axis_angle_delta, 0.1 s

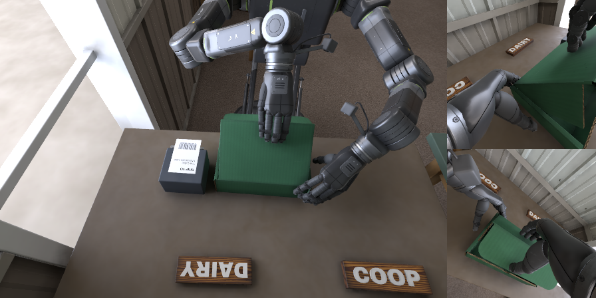R 594 -10 171, 0 0 -100, 100 7 0, 70, tips 14 4 125, 21 89 125, 4 89 125, -12 90 122, -27 89 109. L 668 88 61, -20 -46 -87, -91 41 0, 96, tips 15 11 123, 21 -106 124, 4 -105 126, -13 -106 122, -28 -104 102. Base. Camera 1001 -58 649, -55 -14 -83, -17 98 -5

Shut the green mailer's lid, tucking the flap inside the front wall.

right position: -0.3 -0.1 -1.4; rotation: 0.15 -0.99 0.01 0.6; gripper: 6.9; thumb: 0.1 0.1 0.0; index: 0.0 0.0 0.0; middle: 0.0 0.0 0.0; ring: 0.0 0.0 0.0; little: 0.0 0.1 0.0
left position: -0.2 0.0 0.1; rotation: -0.07 0.37 -0.93 0.1; thumb: 0.0 0.0 0.0; index: 0.0 0.1 0.0; middle: 0.0 0.0 0.0; ring: 0.0 0.0 0.0; little: 0.0 0.0 0.0
base: 0.0 0.0 0.0
